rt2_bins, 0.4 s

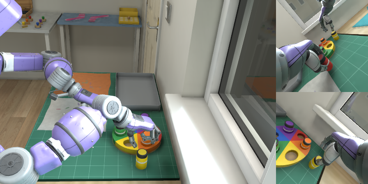R 720 -164 101, 15 2 -99, 97 17 16, 47, tips 15 15 124, 24 78 125, 6 78 125, -10 41 65. L 565 11 73, 27 -10 -96, -89 34 -29, 34, tips 15 -22 124, 24 -72 125, 6 -72 125, -10 -41 58. Base. Camera 560 -882 722, 15 85 -50, 99 -15 5

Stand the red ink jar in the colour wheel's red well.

0 125 120 128 128 129 127 130 128 128 128 128 128 128 128 128 128 128 128 128 199 140 147 127 128 130 202 128 128 128 128 128 128 128 128 128 128 127 127 128 128 128
